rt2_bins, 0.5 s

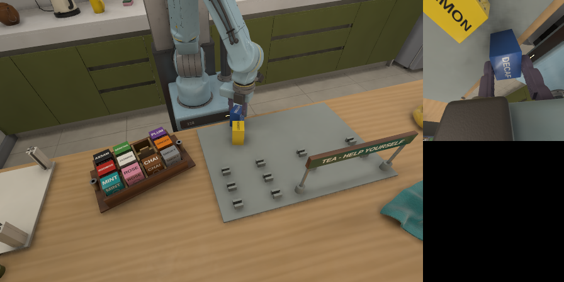R 344 124 75, -1 0 -100, -67 -74 0, 37. Base. Camera 899 -95 555, -68 13 -72, 24 97 -6

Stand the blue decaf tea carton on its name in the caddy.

0 131 117 167 128 128 127 136 128 128 128
